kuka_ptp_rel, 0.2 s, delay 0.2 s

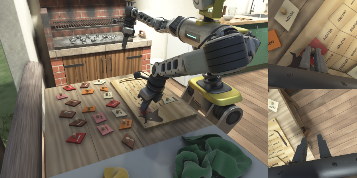R joints 137 104 -115 127 -94 101 33, 315 -422 171, 24 -4 -97, -15 -99 0, 25. L joints 106 40 -126 128 -111 44 36, 358 80 32, 19 -32 -93, -86 -50 0, 11. Torso joints 393. Base. Camera 613 746 498, -26 -84 -47, -95 30 0

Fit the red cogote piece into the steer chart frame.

L: GRIP(24.7)
